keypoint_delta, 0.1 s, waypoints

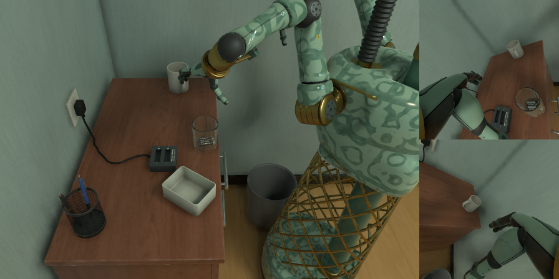R 184 440 946, 0 100 0, -72 0 69, 81, tips 13 -10 103, 18 89 104, 3 90 105. L -10 480 705, 5 100 8, 74 2 -67, 81, tips 13 31 89, 18 -110 90, 3 -110 91. Camera 729, 0 67 74, 100 -1 0

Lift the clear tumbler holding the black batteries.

R499500500 L482531471526493549516487536t499500500i500500500m500500500
